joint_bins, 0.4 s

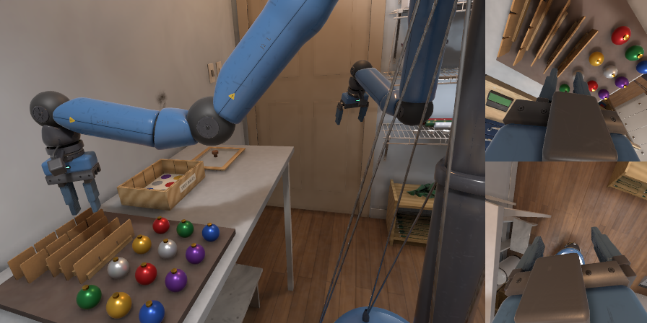R joints 33 -4 117 0 -93 0, 412 -431 131, 29 -19 -94, -54 -84 0, 94. L joints 46 35 70 0 -106 -80, 463 618 166, 0 0 -100, -55 -83 0, 34. Torso joints 830. Base. Camera -233 711 477, 72 -59 -37, -66 -75 -9

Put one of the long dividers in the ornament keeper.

128 128 128 128 128 128 255 128 128 129 128 127 128 93 128 126 183 95
